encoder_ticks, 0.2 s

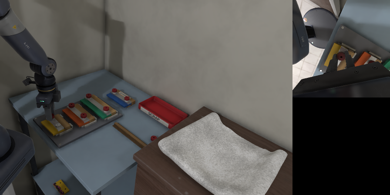R joints 21 22 128 0 31 -123, 295 -90 58, 0 0 -100, 98 20 0, 25. Torso joints 531. Camera -380 -543 652, 84 9 -53, 17 -98 10
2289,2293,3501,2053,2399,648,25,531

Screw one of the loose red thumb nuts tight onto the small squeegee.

2289,2294,3501,2054,2397,849,0,531
